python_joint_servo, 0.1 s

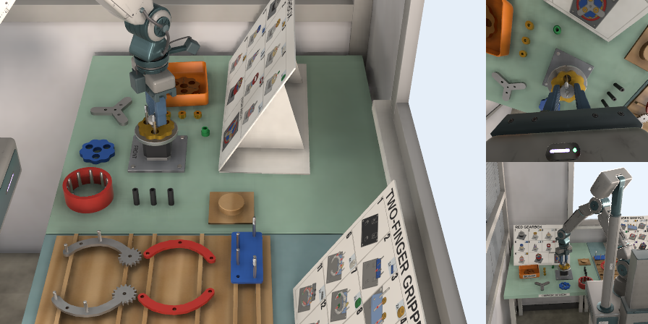R joints -33 36 11 106 -11 38 20, 435 331 99, 1 0 -100, 51 -86 1, 27. Torso joints 496. Base. Camera 631 -1023 1104, -1 77 -64, 100 1 0
arm.servo_j([-0.579, 0.636, 0.192, 1.853, -0.196, 0.666, 0.353])
arm.gripper.move(0.027)
torso.move(0.496)
base.move(0.000, 0.000, 0.000)

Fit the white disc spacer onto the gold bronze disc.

arm.servo_j([-0.582, 0.648, 0.188, 1.854, -0.199, 0.653, 0.355])
arm.gripper.move(0.021)
